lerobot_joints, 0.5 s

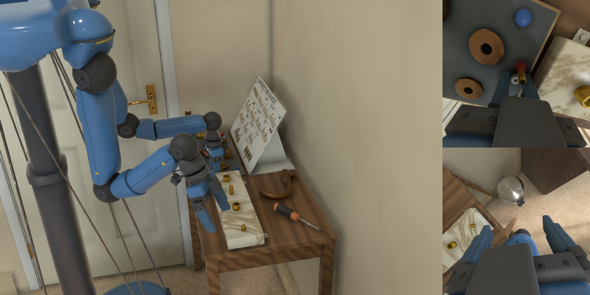R joints 40 -10 140 0 -108 0, 330 -426 219, 29 -24 -93, -64 -77 0, 94. L joints -13 9 85 0 -94 13, 481 126 25, 0 0 -100, 0 -100 0, 26. Torso joints 771. Base. Camera 52 -1477 1009, 24 85 -47, 95 -30 -6
{"right_j1.pos": 40.2, "right_j2.pos": -9.6, "right_j3.pos": 139.6, "right_j4.pos": 0.3, "right_j5.pos": -107.9, "right_j6.pos": -0.3, "right_grip.pos": 100, "left_j1.pos": -12.5, "left_j2.pos": 8.7, "left_j3.pos": 85.5, "left_j4.pos": 0.1, "left_j5.pos": -94.2, "left_j6.pos": 12.8, "left_grip.pos": 28, "t1.pos": 770.5, "forward.pos": 0.0, "left.pos": 0.0, "turn_left.pos": 0.0}

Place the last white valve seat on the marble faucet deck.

{"right_j1.pos": 40.2, "right_j2.pos": -9.6, "right_j3.pos": 139.6, "right_j4.pos": 0.3, "right_j5.pos": -107.9, "right_j6.pos": -0.3, "right_grip.pos": 100, "left_j1.pos": -12.6, "left_j2.pos": 8.8, "left_j3.pos": 85.4, "left_j4.pos": 0.1, "left_j5.pos": -94.2, "left_j6.pos": 12.8, "left_grip.pos": 13, "t1.pos": 770.5, "forward.pos": 0.1, "left.pos": 0.0, "turn_left.pos": 0.0}
